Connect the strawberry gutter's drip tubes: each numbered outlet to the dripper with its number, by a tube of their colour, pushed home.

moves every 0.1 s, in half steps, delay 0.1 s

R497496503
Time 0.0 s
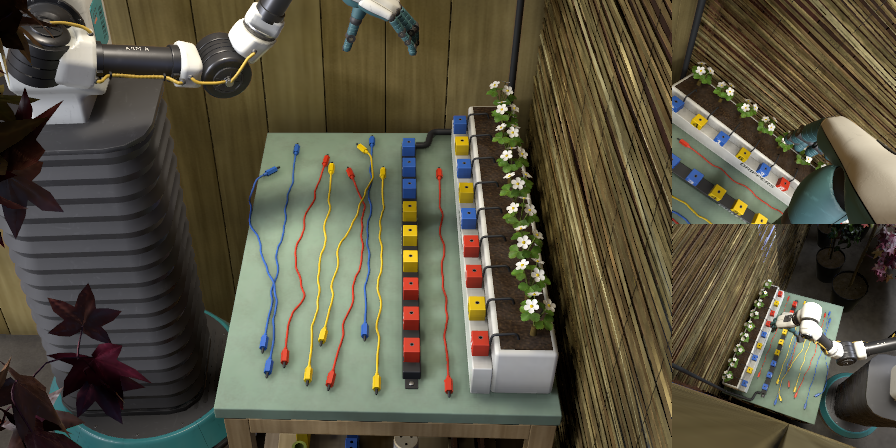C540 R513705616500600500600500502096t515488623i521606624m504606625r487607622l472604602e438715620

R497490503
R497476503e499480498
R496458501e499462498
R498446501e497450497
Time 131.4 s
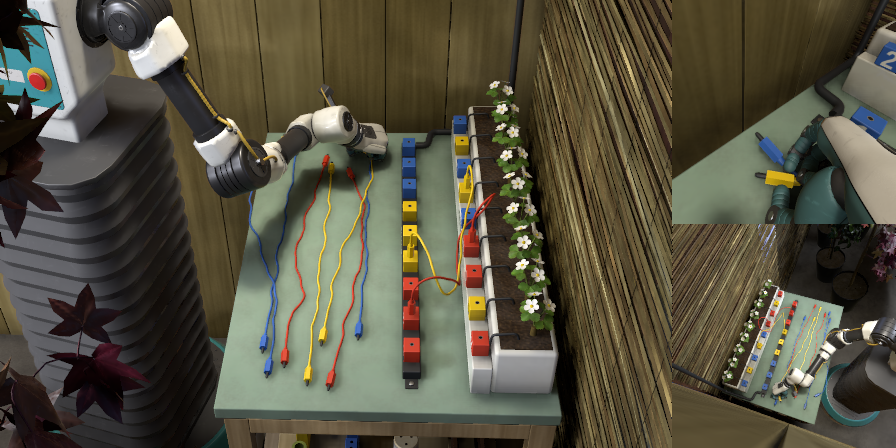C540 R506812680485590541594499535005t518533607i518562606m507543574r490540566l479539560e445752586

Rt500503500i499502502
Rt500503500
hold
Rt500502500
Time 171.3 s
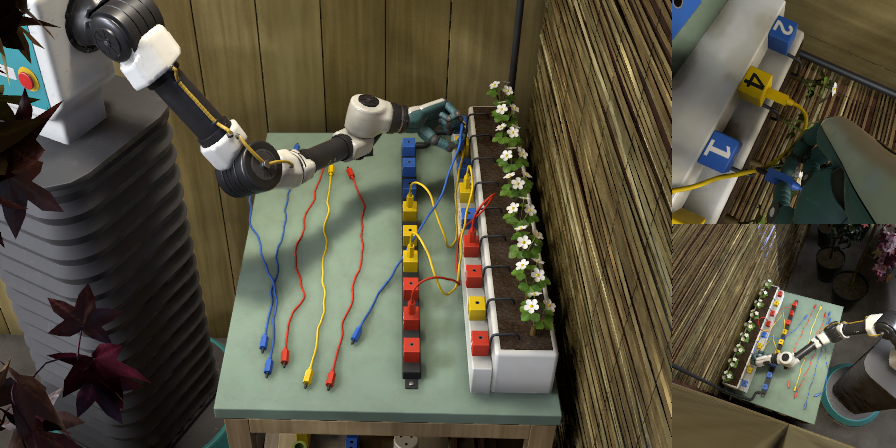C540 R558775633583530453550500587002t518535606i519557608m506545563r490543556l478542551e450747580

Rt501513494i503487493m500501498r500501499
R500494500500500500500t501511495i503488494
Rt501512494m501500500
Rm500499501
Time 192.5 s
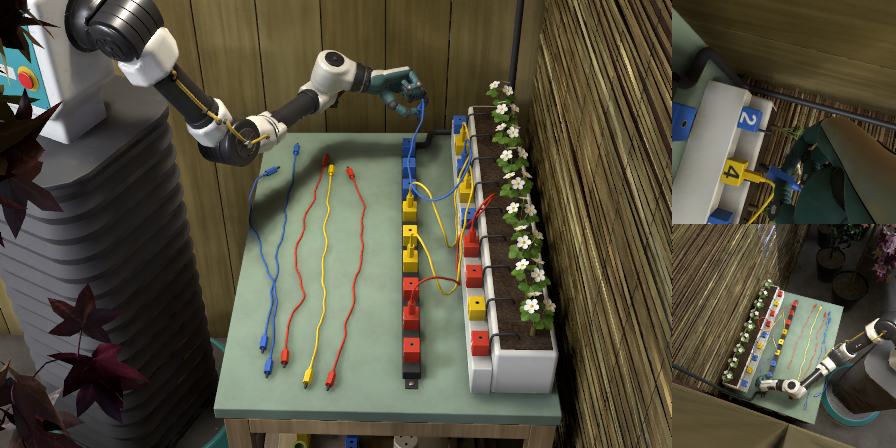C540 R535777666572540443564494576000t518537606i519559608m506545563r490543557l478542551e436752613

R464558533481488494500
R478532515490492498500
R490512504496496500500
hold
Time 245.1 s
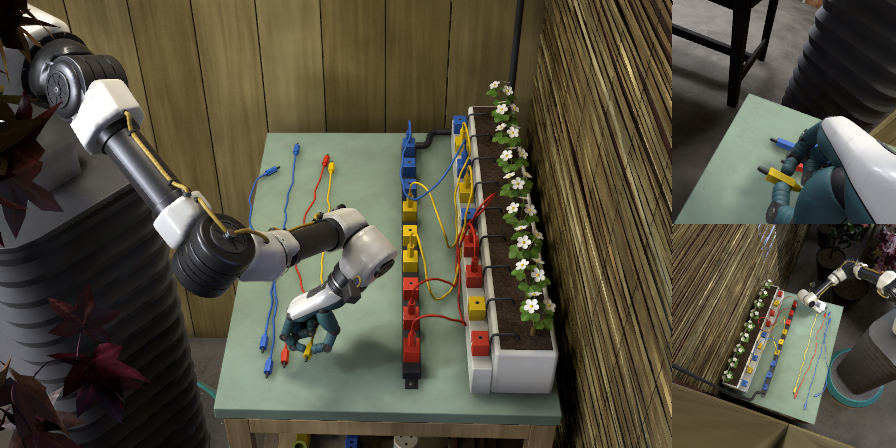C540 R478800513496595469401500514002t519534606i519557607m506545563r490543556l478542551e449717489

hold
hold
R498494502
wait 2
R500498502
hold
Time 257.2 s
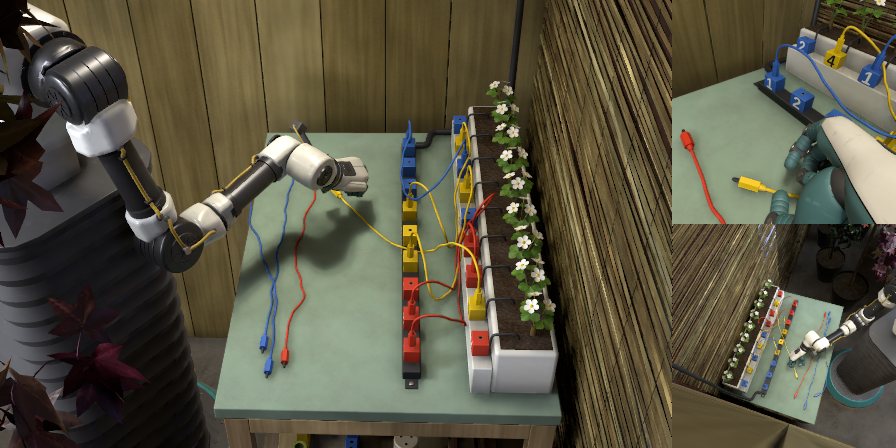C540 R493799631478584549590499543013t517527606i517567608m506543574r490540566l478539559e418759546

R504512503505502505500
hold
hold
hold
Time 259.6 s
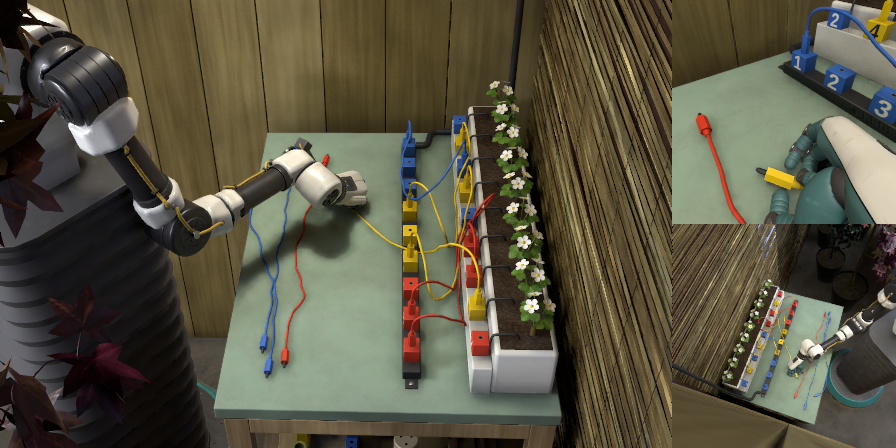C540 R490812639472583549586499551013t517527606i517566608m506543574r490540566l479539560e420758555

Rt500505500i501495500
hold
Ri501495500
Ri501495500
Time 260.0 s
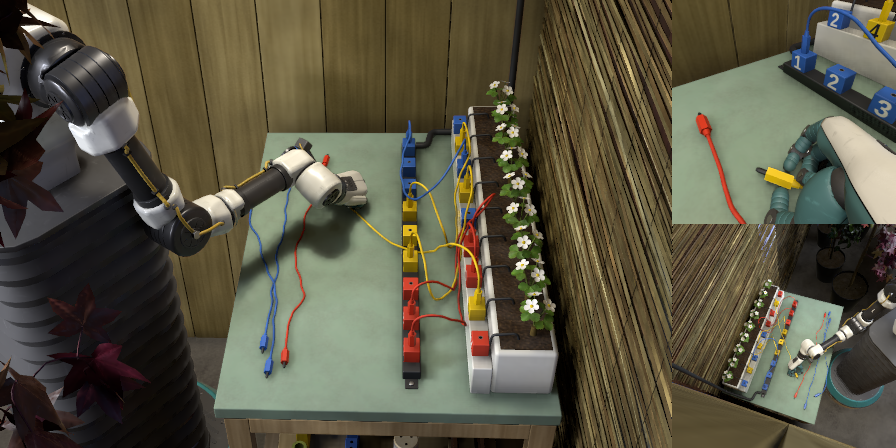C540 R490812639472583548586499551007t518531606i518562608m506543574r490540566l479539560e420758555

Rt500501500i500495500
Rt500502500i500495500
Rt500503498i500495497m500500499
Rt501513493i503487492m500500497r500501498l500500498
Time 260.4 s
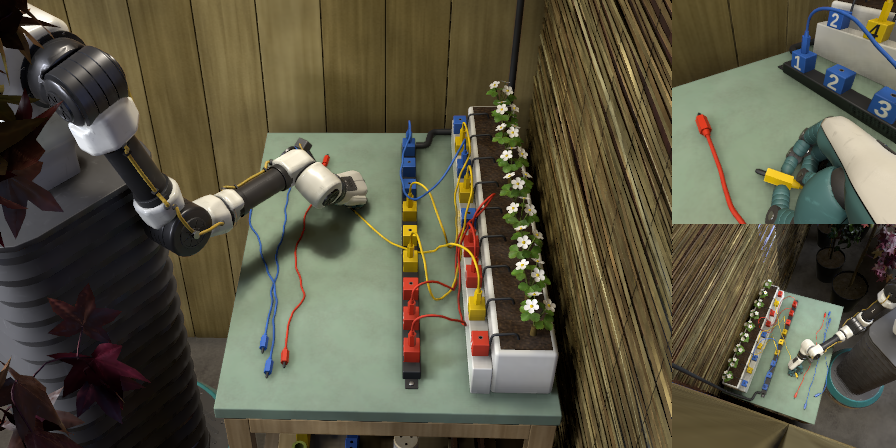C540 R490812639473583549586499551004t518532606i518558608m506543574r490540566l479539560e420758555

Rt503521488i505480486r500500497
Rt503522487i505479486m500500497r500500497l501500497
R496500499t503523486m500500497r500500497
R496496499m500500497r500500497l501500498
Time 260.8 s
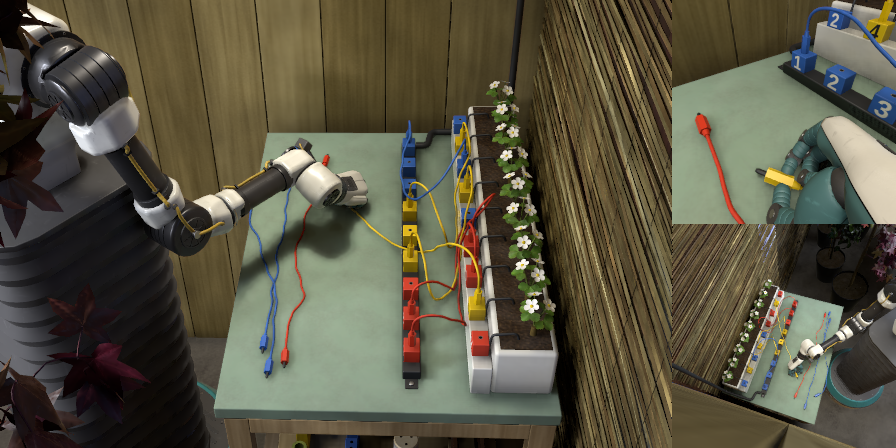C540 R490812639473583548586499551000t518534606i519556607m507543571r490540563l479539557e420758555

R496488497m500500497r500500497l500500498
R499476494t502520487i504481487m500500497r500500497l500500498
R507462485t502516491i503485491m500500497r500500497l500500498
R514454472t501512494i502488494m500500497r500501497l500501498
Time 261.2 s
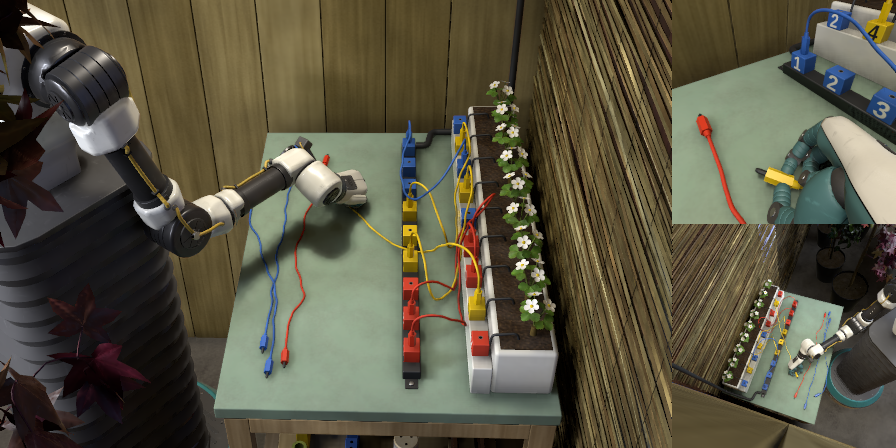C540 R490810638472583548586500551000t518535606i519556607m507543567r490540560l479540554e420758553

R517454469t501510495i502490495m500500497r500501497l500501498
R514462472m500501498l500501498
R507474485r500501499
hold
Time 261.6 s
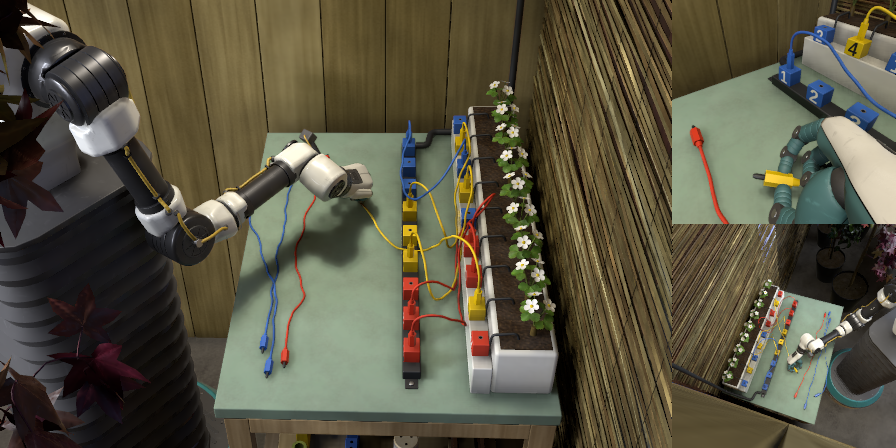C540 R494802633472583548586500551001t516534607i522556608m507544563r490541557l478541552e423758547

hold
R498498500t503511494m500501499r499502499l500501499
hold
hold
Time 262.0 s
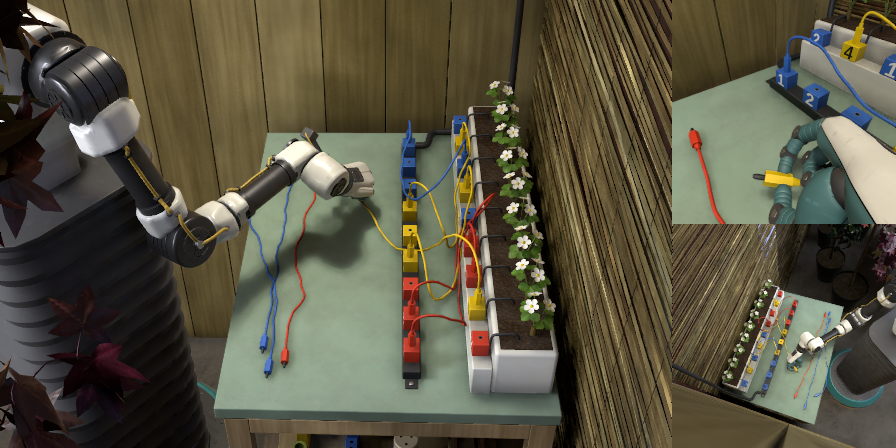C540 R494801632472583548586500551001t516534607i522556608m507545563r490542556l478542551e423758546

R500484498493498494500
R501466496485496485500
R504440491475492472500
R508426481464490464500t504511494
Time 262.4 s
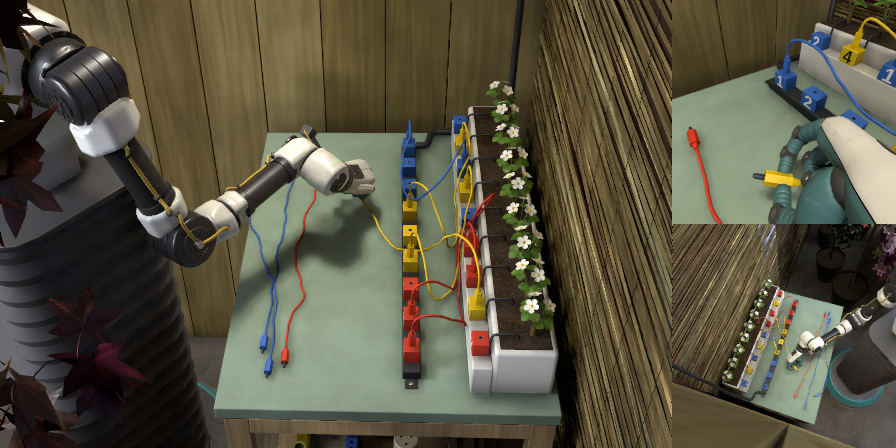C540 R494798631477588542585497552002t517534607i522556608m507545562r490543556l478542550e422758548

R516418471459488459500t504512493i499489493
R520418463457488459500t504514492i499487492
R523422456456488456500t504517490i501485491
R528426451456488456500t503519488i503484490
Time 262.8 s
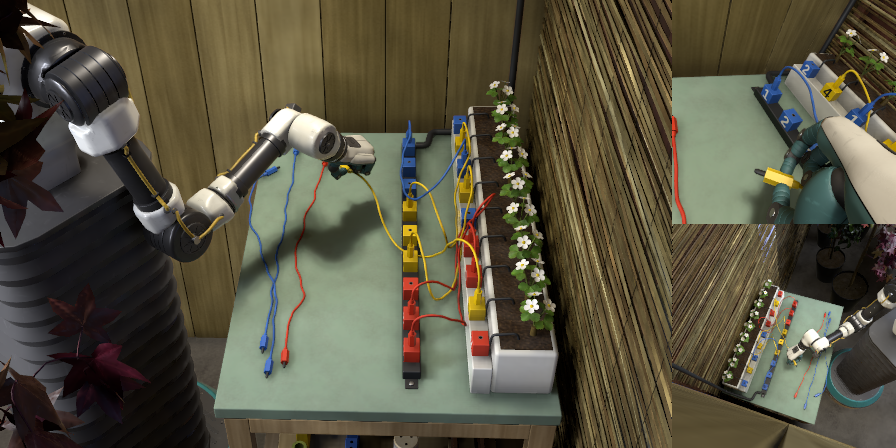C540 R499783624500599516579490561002t519534607i519556607m507545562r490543556l478542550e420758553

R531434447456488456500t503521486i503482488
R536440442456486456500t503523485i504481487
R541456439455486458500i504480486
R546470436457488459500t503521487i504482488
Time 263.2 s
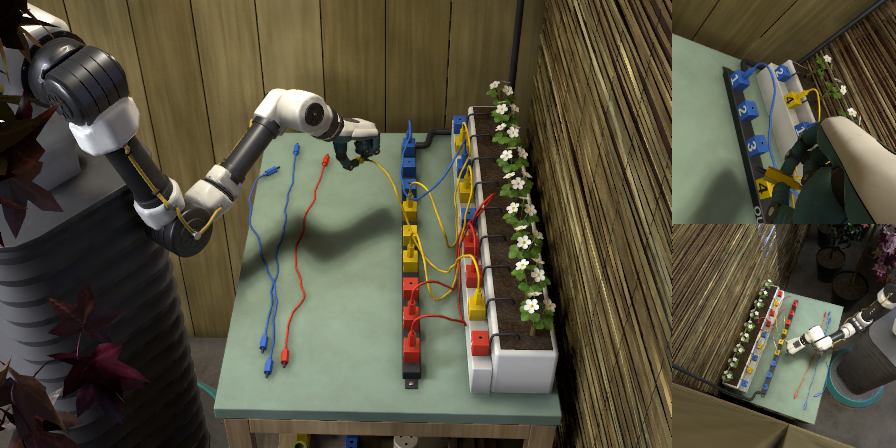C540 R507770612530595488570487571001t519535606i519556607m507545562r490543556l478542550e421758553

R548492436458488457500t502517490i503485491r500501499
R549514441458488455500t502512493i502489494m500501499l500501499
R547540450456488456500t502511494i502490495m500500499
R545556460456488456500t502514492i502488493l501500500
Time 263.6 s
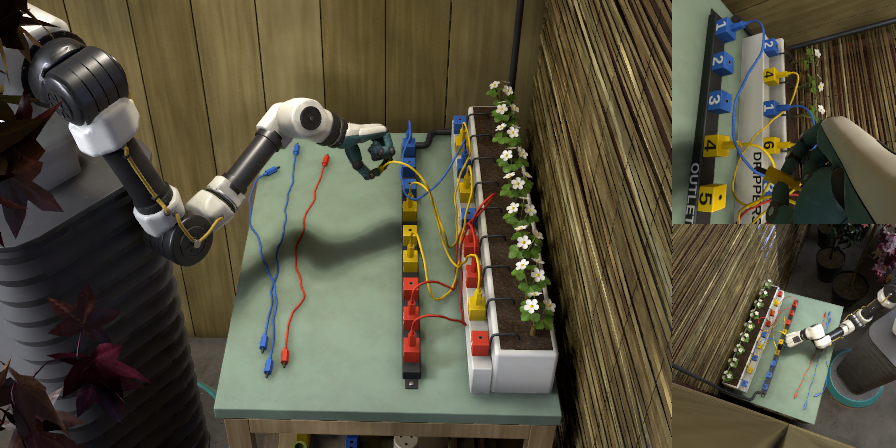C540 R518770599557575466560490579002t519534606i520556607m507546562r490544555l478543550e420759545

R536570473458488457500t501516490i502485491m500500501r500500501l501499501
R528572483461488459500t502519488i503484489m500500501
R518560493468490467500t502521487i503482488
R513540498478492477500t502520488
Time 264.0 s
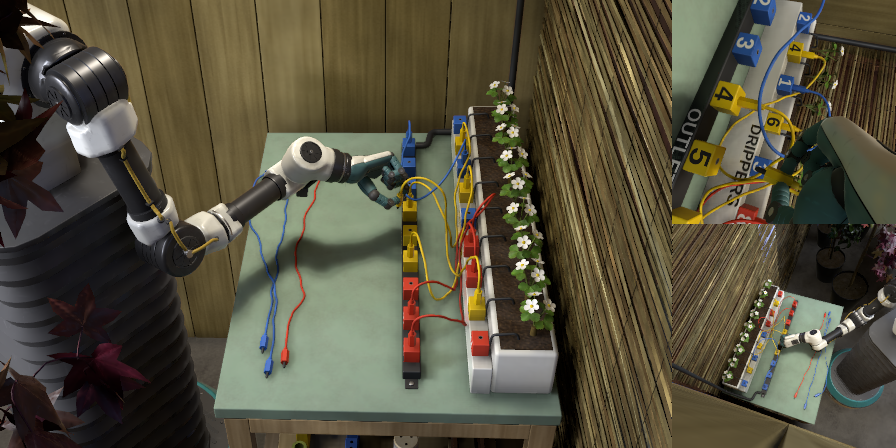C540 R526782593577544454552498585002t519534606i519556607m507545562r490544556l478542551e418759542

R506518501488496487500t502518489i503484490
R502504500497498495500t501513493i502488494m500500499r500500499
Rt501510494i501491495
hold
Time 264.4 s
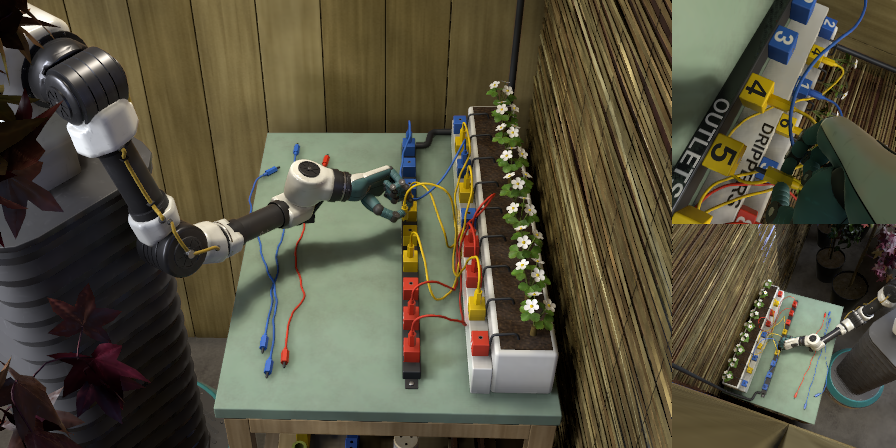C540 R528786593581535453550501587002t519534606i520556607m507545562r490543556l478542551e419759541

Rm500500501
hold
hold
R498494502
hold
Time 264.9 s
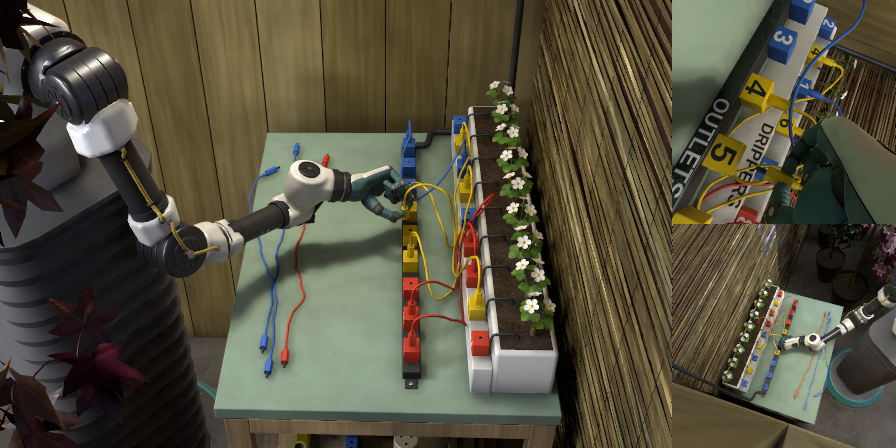C540 R528786593581535453550500587002t519534606i519556607m507545562r490543555l478542551e419759541

hold
hold
R504502499500500502500
R510506500499500506500
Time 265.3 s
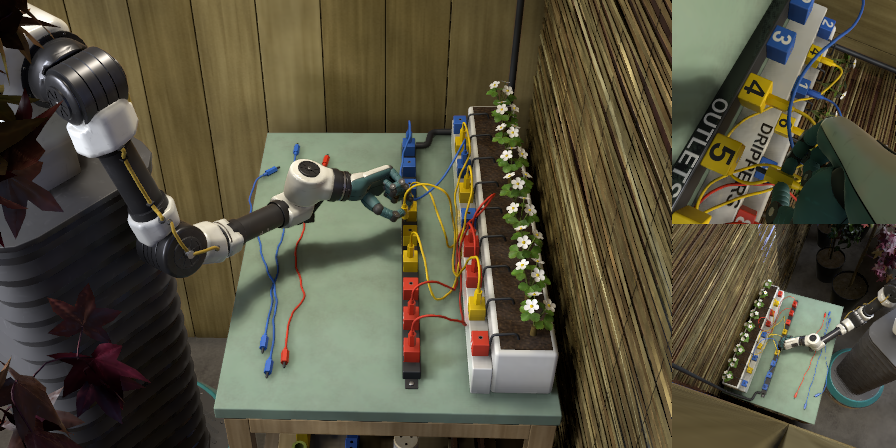C540 R528786593581535453550501587002t519534606i519556607m507545562r490543555l478542551e419759541

R513512498500500508500
R510516500500500508500
R506518499
R502516500t500511495i502489495
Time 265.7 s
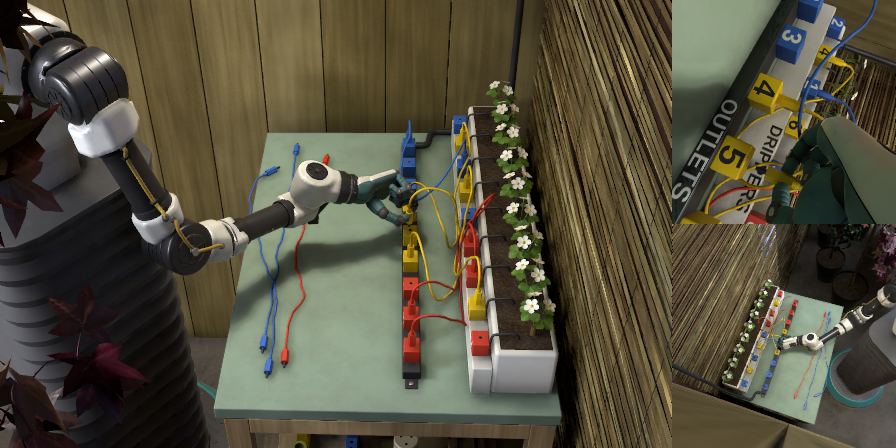C540 R530790593579539453549503587002t519534606i519556607m507545562r490543555l478542551e422759543

R498516500
R498512502
R498508502
Rt502514493i503487493
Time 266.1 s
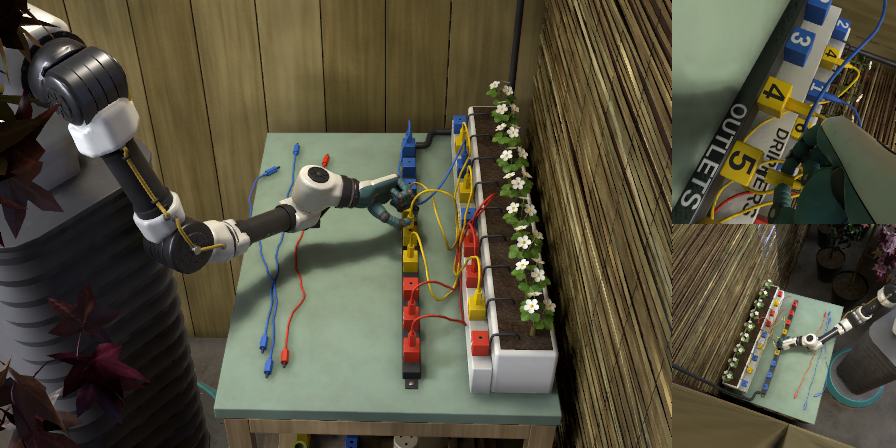C540 R530792593580539454549503587002t517534606i519556608m507545562r490543555l478542551e422758543

Rt503516491i503485491
R498506498t504518489i504483489
Rt504520487i504481487
Rt504522486i505479486
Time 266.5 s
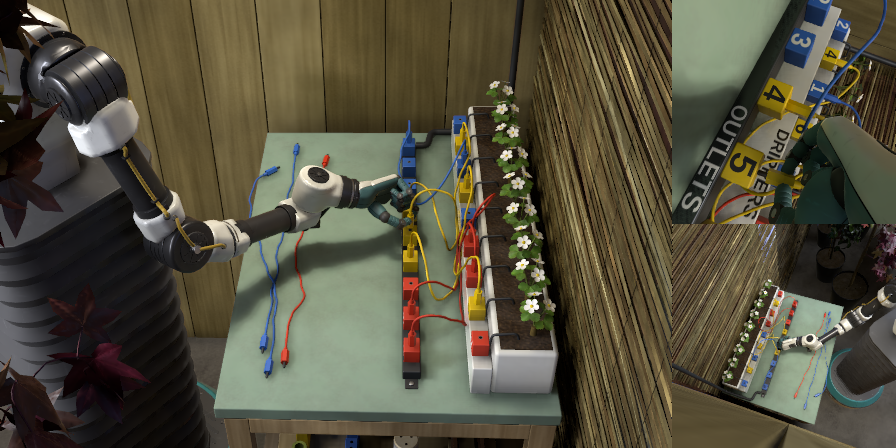C540 R531792593580539454549503587001t516535606i519556607m507545562r490543555l478542551e422758543

Rt504523485i505478485
R496502497
R496498497
R496488497
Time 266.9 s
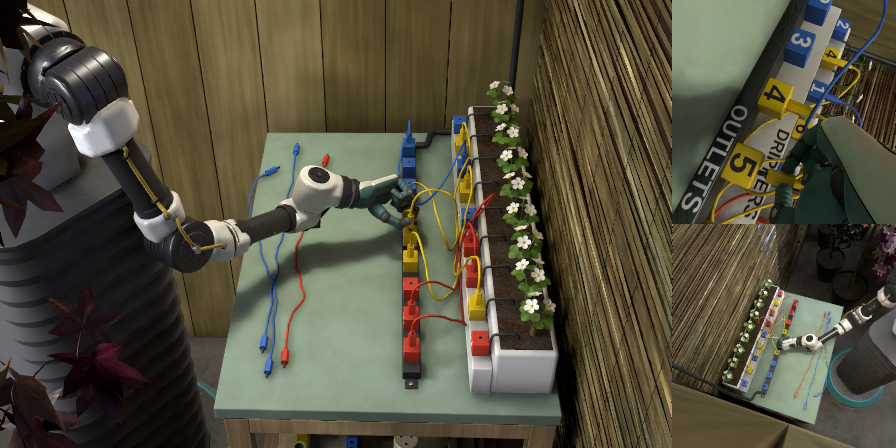C540 R531792593580539454549503587001t516535606i519556608m507545562r490543555l478542551e422758543

R496478499
R496474499
R496476501t504520488i504481487
R498484502t503516492i503485491m500500499l500501499
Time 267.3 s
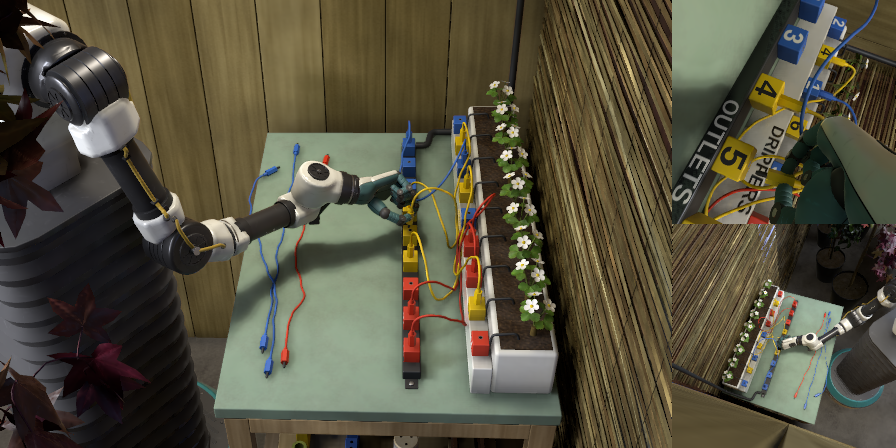C540 R530789592579539453549503587001t516535606i519556608m507545562r490543555l478542551e422759542

Rt502511494i502489494
hold
Rt503512494l500499501
R498496500
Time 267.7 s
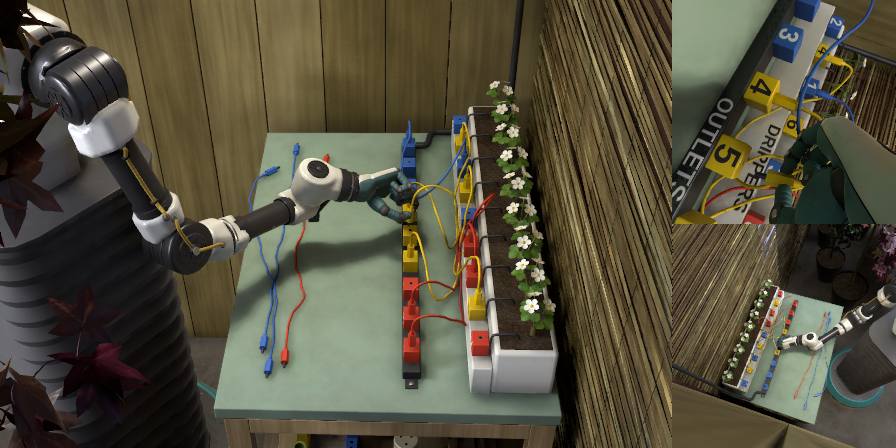C540 R530788593579539453549503587002t516534607i520556608m507545562r490543555l478542550e422759543

R498496500500500498500
R498500500507500495500
R498506500514500493500
R498512500521500488500
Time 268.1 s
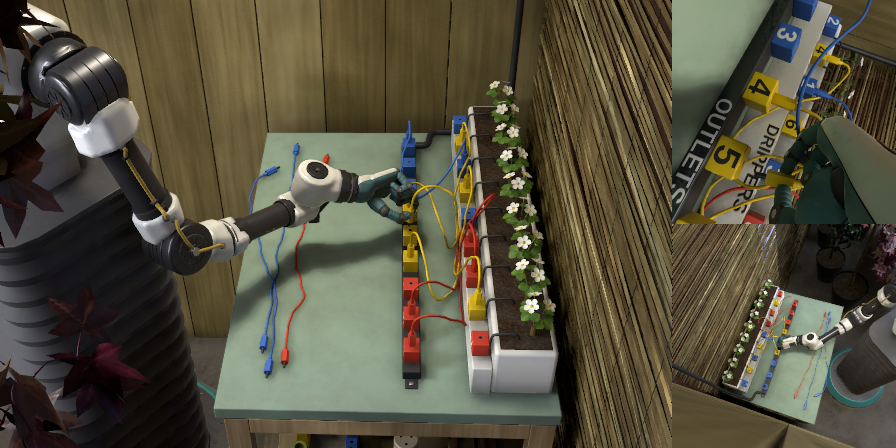C540 R530789592580539455550498587002t516534607i520556608m507545562r490543555l478542551e422759541

R498514500525500487500
R496518499518498491500
R498514502509498496500
R498510502
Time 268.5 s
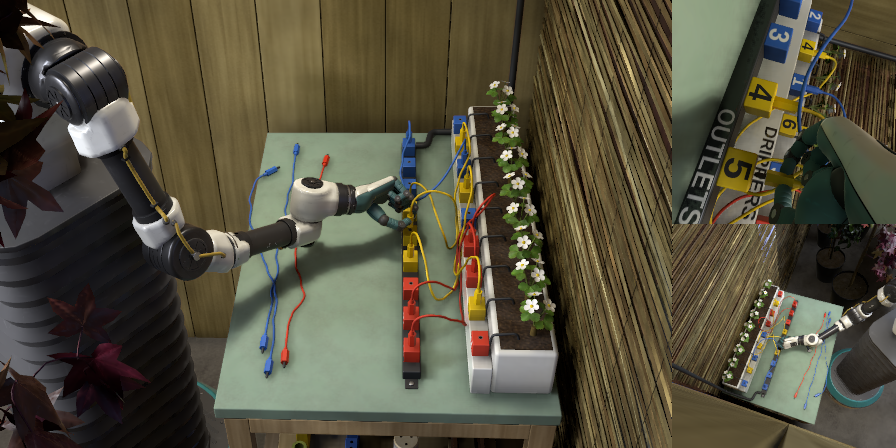C540 R530792593583539460548484586002t516534607i520556608m507545562r490543555l478542551e423758538

R498506502t503513493i502487493m500500501r500500501
R498504500t503516491i502485491
Rt504518489i503483489
Rt504520488i504482488l501500500
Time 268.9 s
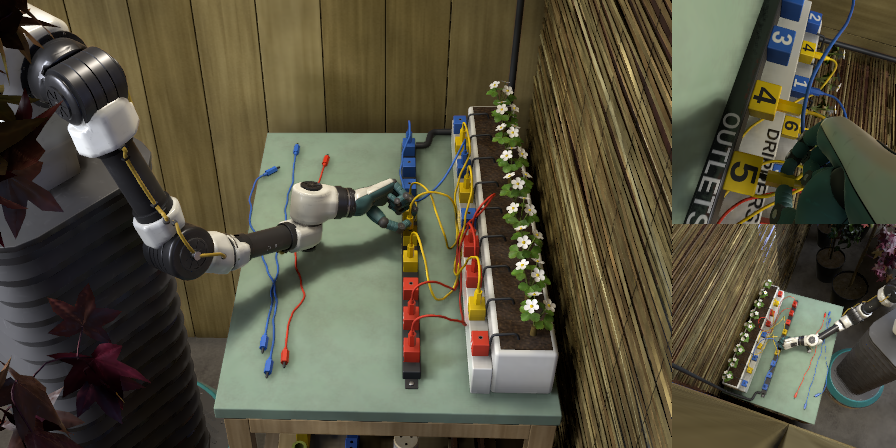C540 R530793593583539461548484586001t516534606i519556608m507545562r490543556l478542551e423758538

Rt505522486i504480486
Rt505524484i504478484
Ri505478484
R498500500
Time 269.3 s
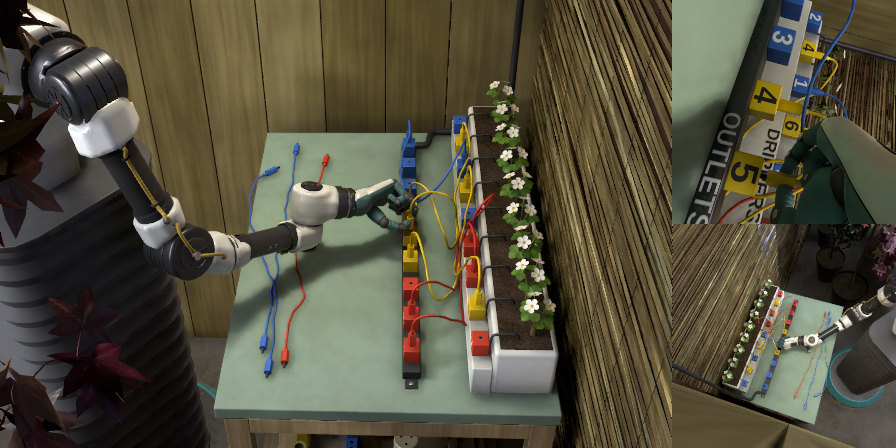C540 R530793593583539461548484586001t515535606i519556608m507545562r490543556l478542551e423758538

R498502500502500500500
R496506497
R496512497502500500500
R495516497504502503500
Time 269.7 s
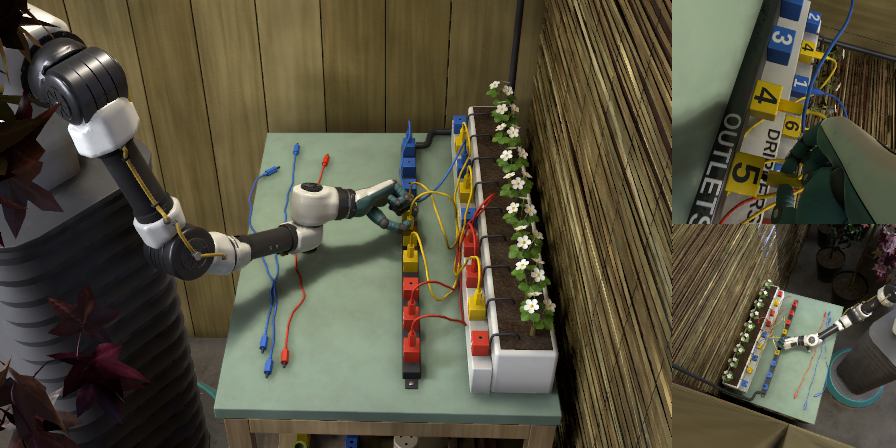C540 R530794593584539461548482586000t514535606i519556608m507545562r490543556l478542551e423758538

R495520495
R495522495502500502500
R495520495502500502500
hold
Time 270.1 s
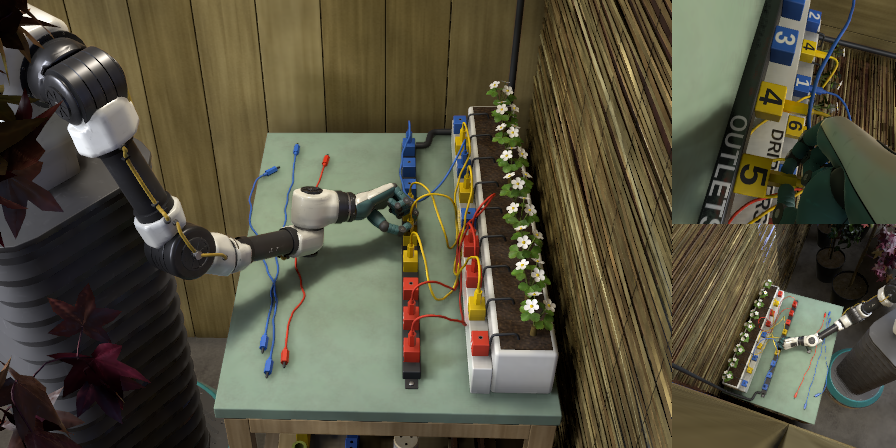C540 R530795593583540462548480585000t514536606i519556608m507545562r490543556l478542551e424758538

R495516495500500502500
hold
hold
R495516497
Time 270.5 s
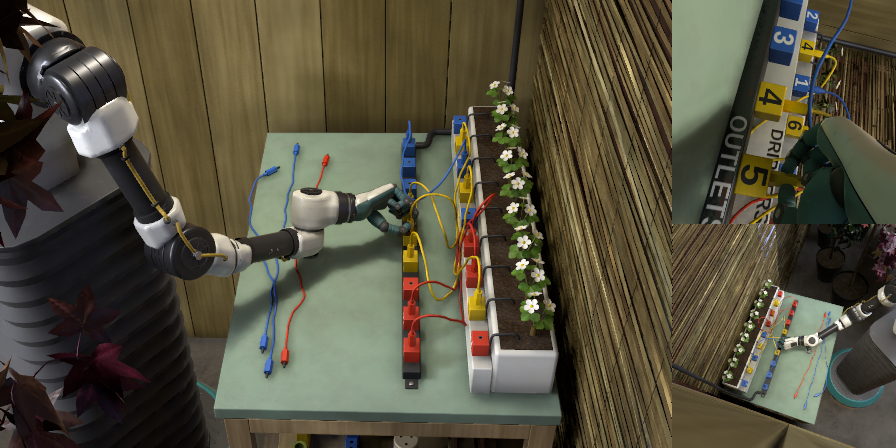C540 R530795593583540462548480585000t513536605i519556608m507545562r490543556l478542551e424758538

Rt507522486
R495510497t506516491i503485490m500499503r500499501l500499501
R496506499t505503498i501499497m500499506r500499504l501498506
R496500499t504493501i499509500m500498508r500496507l501498505
R495494503t503491501i498510500m500500506r500498507l500499503
R486482509t502490502i498509500m500500506r500499505l500500502
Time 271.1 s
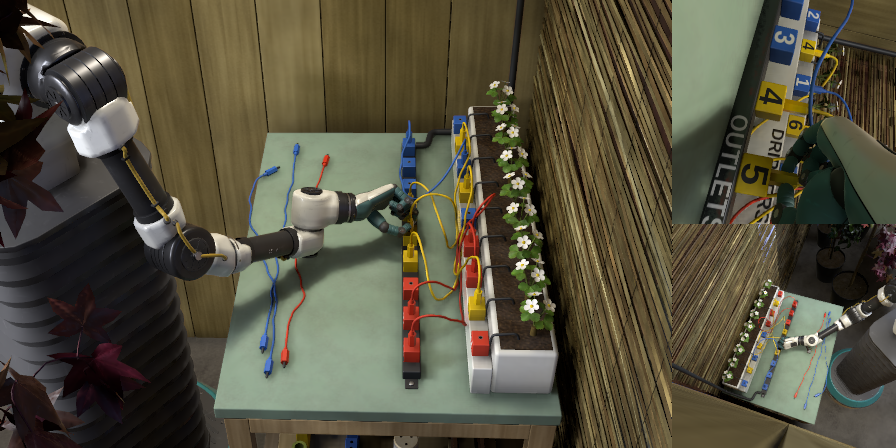C540 R530796592583541462549481585006t517532606i518562607m507543570r490540562l479539556e423758537

R472470517t501496500i499504500r500500502
R452460525i500500501r500500502l500500502
R438446532498498500500t500501500l500500502
R430430533496496499500i500499500
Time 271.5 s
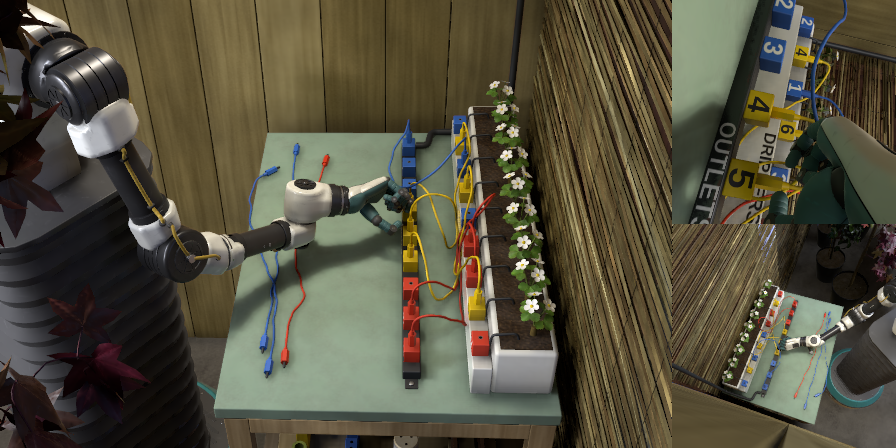C540 R524790596583541462548481585015t518526606i517567608m507544574r490540566l478539558e416760539

R432418521494494501500l501500501
R444420486489494506500
R457428452485492515500
R471454433479484524500
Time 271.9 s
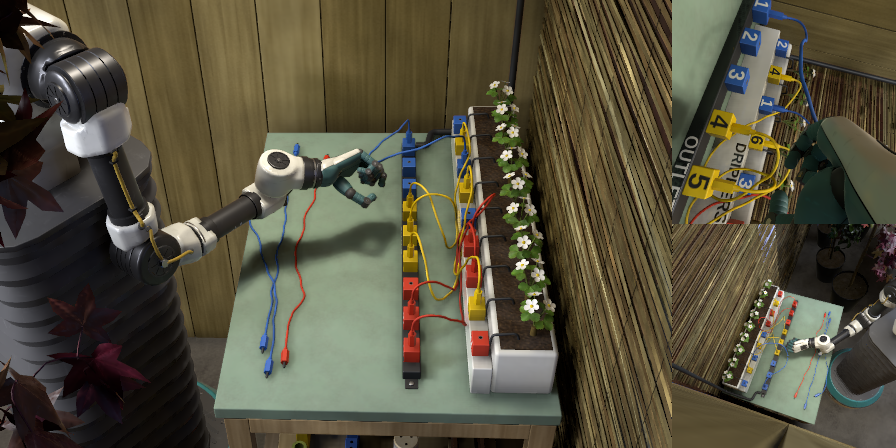C540 R512775597583542464545487588014t518527607i517567608m507544574r490540566l479539559e404761536

R479480432476476530500
R479504443473468533500
R476518458470462535500
R469528471470456535500
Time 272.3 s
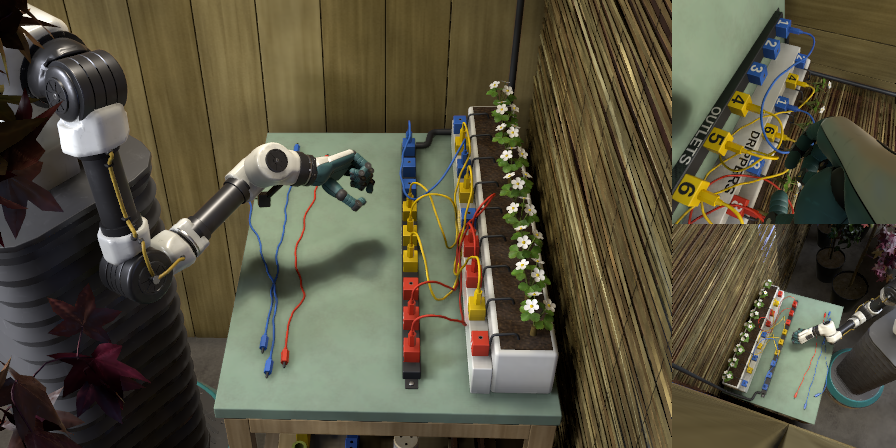C540 R507773584580553470529509595014t518527607i517567608m507544574r490540566l479539559e410757519

R464530478470454535500
R459532479471454533500
R455530481471454533500
R451530478471454533500
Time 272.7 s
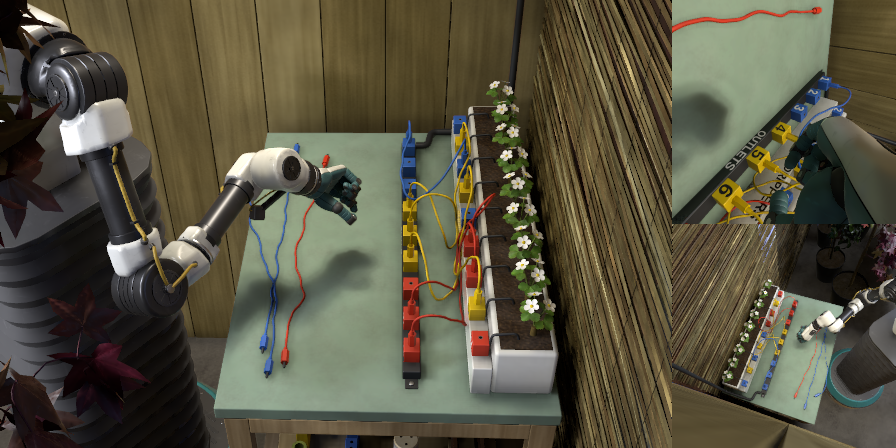C540 R499780580574565483494532594014t518527607i517567608m507544574r490540566l479539559e420749504

R448528473471452533500
R447528469471452533500
R446526462473454533500
R445522458473454533500
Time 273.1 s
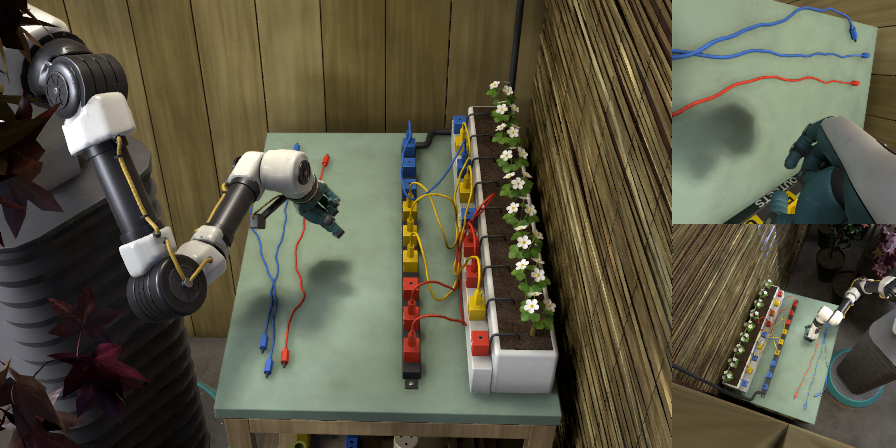C540 R489786574563577491456545578014t518527607i517567608m507544574r490540566l479539559e431737494

R445520452473454533500
R446516446472456535500
R447512438472458537500
R453506431474458538500
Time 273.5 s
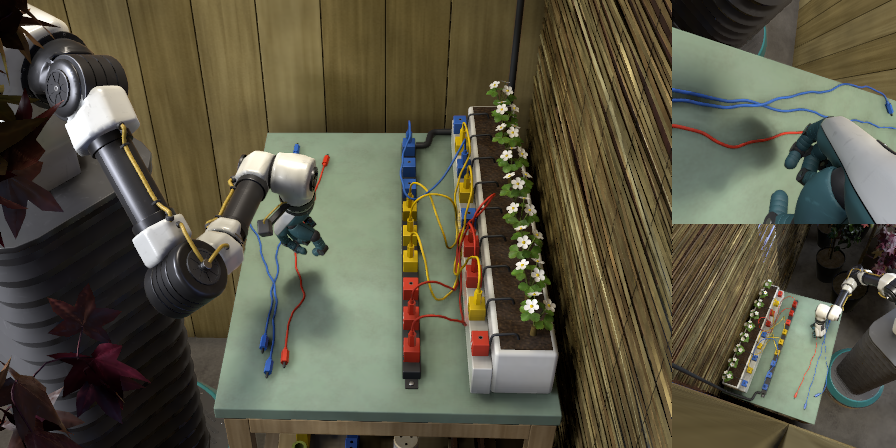C540 R477790564546588493425543550014t518527607i517567608m507544574r490540566l479539559e441724488

R456504426474458539500
R464500417475460542500
R470500408477462544500
R486506399481468543500
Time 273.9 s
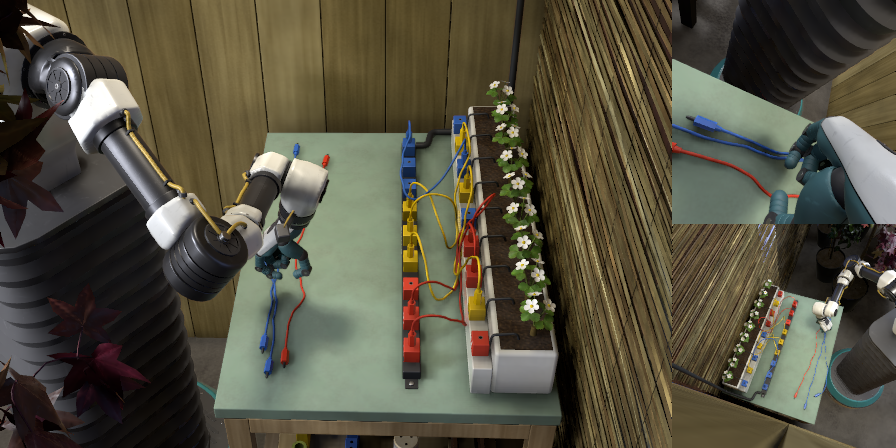C540 R467792548524596487405526518014t518527607i517567608m507544574r490540566l479539559e450710486

R499518396486474540500
R509526408492484531500
R510526433494492519500
R506518460
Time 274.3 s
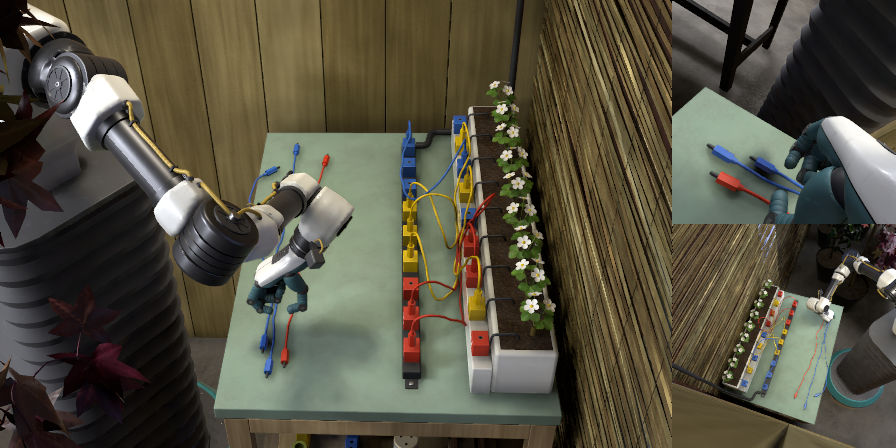C540 R466796528502598482400502501014t518527607i517567608m507544574r490540566l479539559e450709485

R503508484498500502500
hold
hold
R499496504500500500500
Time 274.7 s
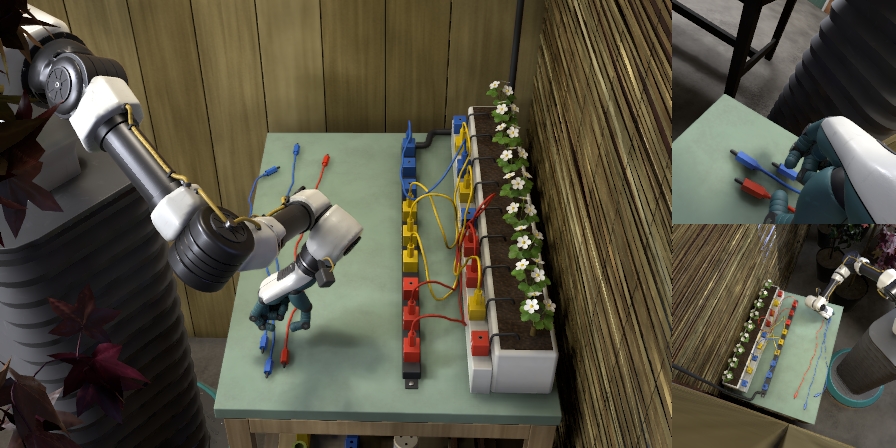C540 R467798525500598481400500500014t518527607i517567608m507544574r490540566l479539559e449710485

hold
R500500502
R500510498
R500526492
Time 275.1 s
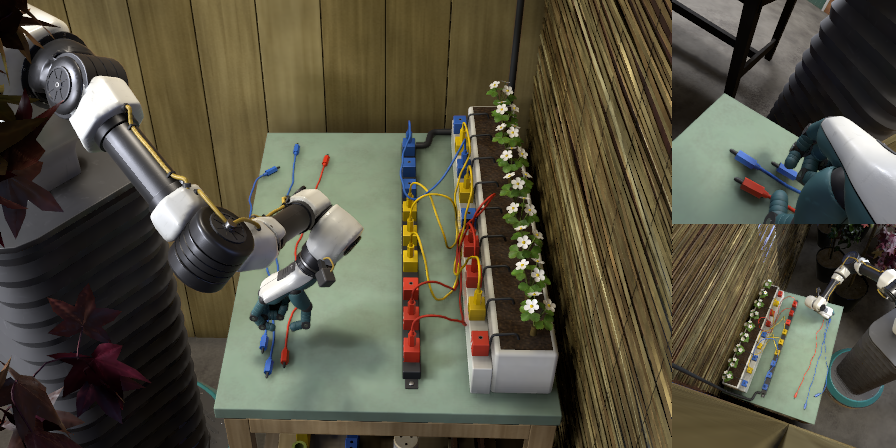C540 R467799525500598481400500500014t518527607i517567608m507544574r490540566l479539559e448712485

R499542485500502500500
R497554483
R498550489
R497538495
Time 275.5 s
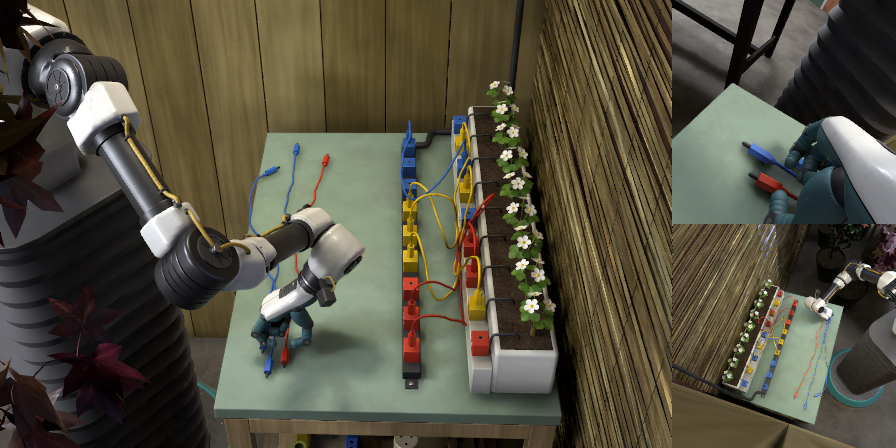C540 R467809521499598481400500502014t518527607i517567608m507544574r490540566l479539559e440724488

R500524500
R500512502
R500504502
hold
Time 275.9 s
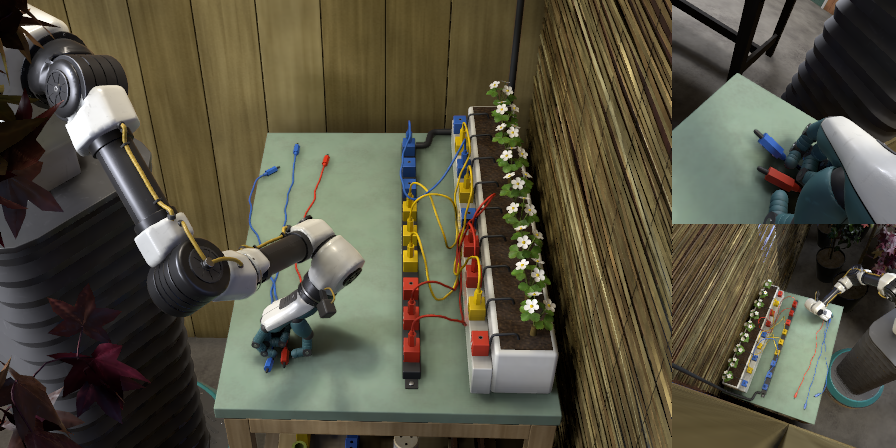C540 R466812521499598481400500501013t518527607i517566607m507544574r490540566l479539559e438729490

hold
Rt500501500i500500501
Rt500505500i500496501
hold
Ri500498501
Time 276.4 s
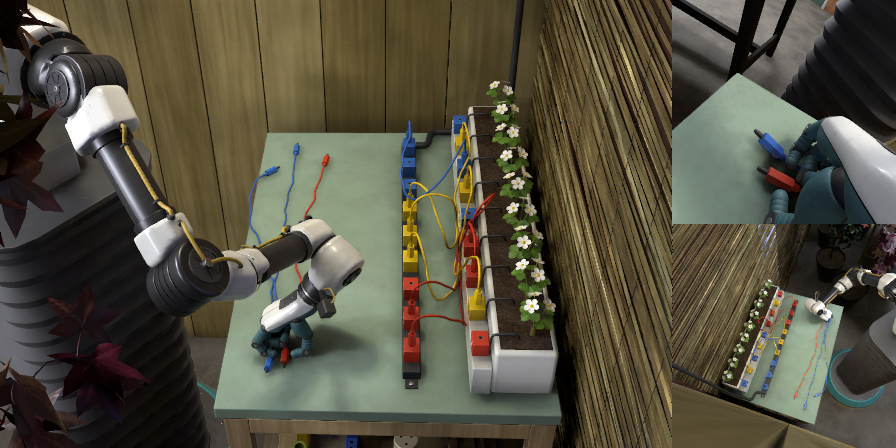C540 R466812521499598481400499501010t518530607i517565607m507544574r490540566l479539559e438729490

Ri500501500
Rt500502499i500502500
Rt500497499i500499500
Rt500503497i501493498m500500498r500500498l500500499
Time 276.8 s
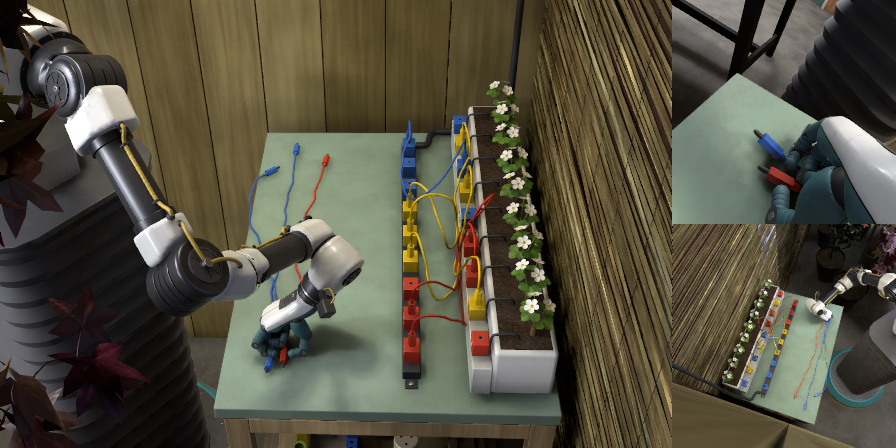C540 R466812521499598481400500501007t518533606i518566607m507544574r490540566l479539559e438729490

Rt500503500i500496501m499500500r500500499l500500501
Rt500503501i500502501l500500501
Ri499505502m500500501r500500501
Rt500501501
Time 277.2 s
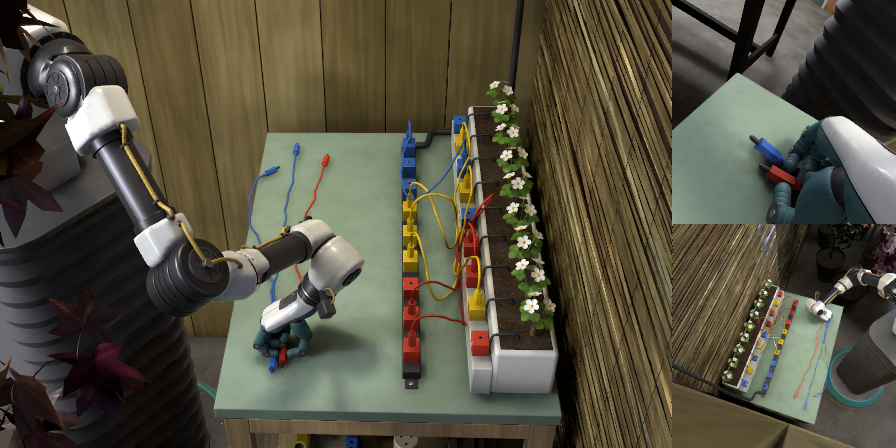C540 R467812521500598481400500501004t518535606i518563606m506544574r490540565l479539560e438729490

Rt500502500
Rt500502500
Rt500502500
hold
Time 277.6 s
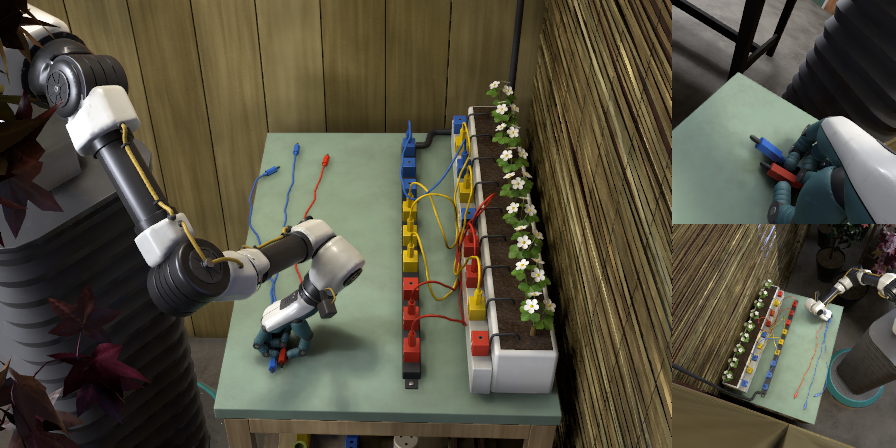C540 R467812521500598481400500501003t518537606i518564606m506544574r490540566l479539560e438729490

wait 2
Rt500498499i500501501
Rt500500498i500498500m500500499r500500499l500500499
Rm500500498r500500498l500500498
R500496502t500502499i500497500m500500497r500500498l500500498
